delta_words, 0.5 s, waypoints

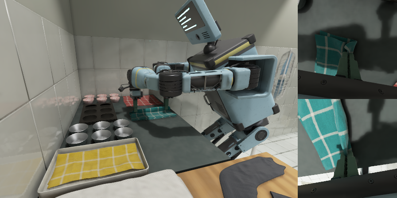R 118 327 848, 2 100 -8, -27 8 96, 3. L -73 327 797, 5 99 -16, -27 17 95, 2. Base. Camera 357, 1 30 95, 100 -3 0

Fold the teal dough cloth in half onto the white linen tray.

R right 2 up 38 near 14 tipaway 0 open 3 L right 3 up 39 near 13 tipaway 0 close 2 B500500500
